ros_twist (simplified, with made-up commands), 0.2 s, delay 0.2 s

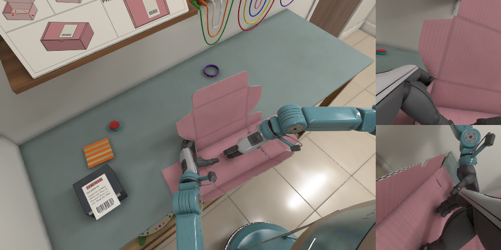R 449 -59 818, 29 -3 -96, 17 99 2, 73, tips 15 3 124, 21 90 125, 4 91 125. L 513 53 847, 11 -84 -52, -99 -12 -2, 93, tips 15 8 124, 21 -100 126, 4 -101 125. Base. Camera 278 277 1547, 43 -29 -86, -58 -81 -2

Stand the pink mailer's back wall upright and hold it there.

right_twist: {linear: {x: 0.000, y: 0.000, z: 0.000}, angular: {x: 0.00, y: 0.00, z: 0.00}}
right_gripper: {position: 0.058}
right_thumb: {thumb_x: 0.000, thumb_y: 0.000, thumb_z: 0.000}
right_index: {index_x: 0.000, index_y: 0.000, index_z: 0.000}
right_middle: {middle_x: 0.000, middle_y: 0.000, middle_z: 0.000}
left_twist: {linear: {x: -0.025, y: 0.006, z: -0.049}, angular: {x: -0.01, y: -0.49, z: 0.01}}
left_gripper: {position: 0.092}
left_thumb: {thumb_x: 0.000, thumb_y: 0.000, thumb_z: 0.000}
left_index: {index_x: 0.000, index_y: 0.000, index_z: 0.000}
left_middle: {middle_x: 0.000, middle_y: 0.000, middle_z: 0.000}
cmd_vel: {linear: {x: 0.000, y: 0.000}, angular: {z: 0.00}}
